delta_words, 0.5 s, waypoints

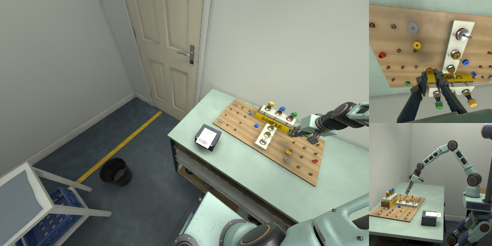R 595 558 371, 16 92 35, -92 1 40, 22. Base. Camera 672, 0 78 62, 100 0 0

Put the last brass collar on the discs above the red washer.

R left 111 up 11 near 7 ccw 9 tipleft 1 close 6 B500500500
